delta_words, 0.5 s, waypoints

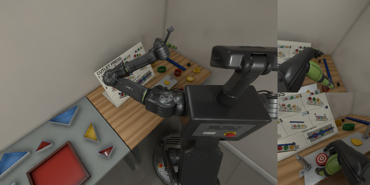R 48 856 587, -73 68 -1, -2 0 100, 44, tips 16 7 125, 15 87 126, 6 44 68, -10 41 59, -21 39 53. L 141 531 733, 63 53 56, 69 -4 -73, 96, tips 15 12 123, 21 -106 124, 4 -106 125, -13 -107 122, -28 -104 102. Base. Camera 886, -5 81 58, 100 6 0

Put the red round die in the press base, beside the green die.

R right 4 up 15 away 2 tipright 1 close 13t499512499i500490499m500500502r500500503l500501502 L right 0 tipaway 0 B500500500
